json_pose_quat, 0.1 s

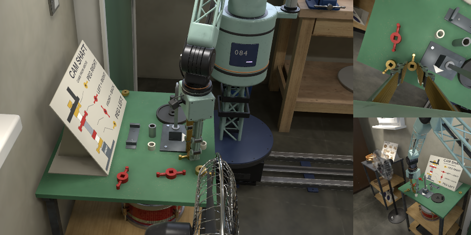R 832 -234 34, 0 0 -100, -96 -29 0, 35. Camera 1955 -280 979, -81 -1 -59, -3 100 3
{"arm": {"position": [0.832, -0.234, 0.034], "rotation": [0.002, -0.803, 0.596, 0.000], "gripper": 0.035}}

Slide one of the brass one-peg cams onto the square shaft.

{"arm": {"position": [0.832, -0.235, 0.040], "rotation": [0.002, -0.804, 0.595, 0.000], "gripper": 0.000}}
